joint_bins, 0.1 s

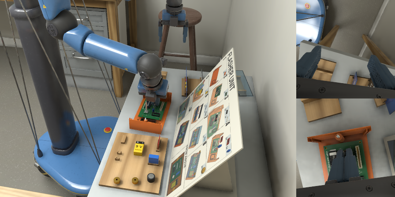R joints 16 0 84 24 -90 77, 424 -222 36, 3 41 -91, 100 -8 0, 5. L joints -15 3 99 0 -102 -67, 443 118 119, 0 0 -100, 99 13 0, 94. Torso joints 807. Base. Camera 542 -1037 695, -14 77 -62, 98 18 0

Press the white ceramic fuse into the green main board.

128 129 124 128 130 127 0 128 128 127 128 128 128 255 128 128 128 128
